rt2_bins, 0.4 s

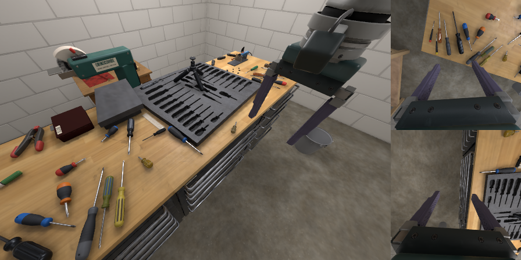R 186 -296 274, 4 3 -100, 100 -7 3, 80. L 388 299 309, 8 -3 -100, 42 -91 6, 80. Camera 157 -53 471, 48 -44 -76, -68 -74 0

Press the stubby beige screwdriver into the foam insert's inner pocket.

0 128 128 96 128 128 128 0 128 128 95 128 128 128 0
